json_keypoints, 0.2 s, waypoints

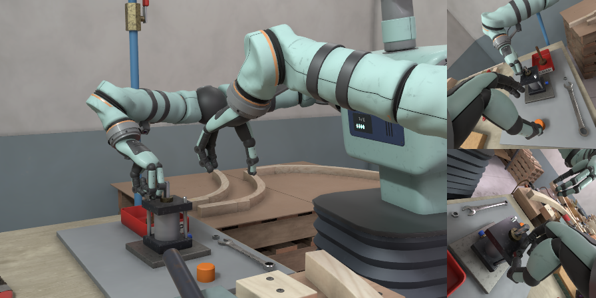R 564 -36 114, 0 1 -100, -43 90 1, 10, tips 15 23 90, 14 56 92, 6 36 63. L 457 131 200, -19 -17 -97, -66 75 0, 60, tips 12 -3 104, 20 -76 105, 5 -75 105. Base. Camera 705 865 346, -30 -94 -15, -95 31 0
{"right": {"points": [564.3, -37.4, 233.5, 570.3, -49.9, 113.4, 557.2, -22.7, 113.7], "thumb": [14.6, 23.2, 90.3], "index": [14.5, 55.7, 91.8], "middle": [5.5, 36.3, 62.6]}, "left": {"points": [479.9, 151.8, 316.1, 430.4, 161.4, 200.1, 483.2, 101.3, 200.2], "thumb": [12.4, -3.1, 104.3], "index": [19.9, -75.8, 105.2], "middle": [5.2, -75.4, 105.3]}, "base": [0.0, 0.0, 0.000]}

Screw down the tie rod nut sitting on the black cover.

{"right": {"points": [563.3, -36.8, 233.6, 571.9, -49.5, 113.5, 555.1, -22.9, 113.6], "thumb": [13.9, 22.4, 90.3], "index": [14.1, 56.5, 91.6], "middle": [5.5, 36.4, 61.9]}, "left": {"points": [479.2, 151.2, 316.4, 430.3, 160.8, 200.1, 482.9, 100.6, 200.5], "thumb": [12.4, -2.9, 104.7], "index": [19.9, -75.2, 105.4]}, "base": [-0.3, -0.2, 0.000]}
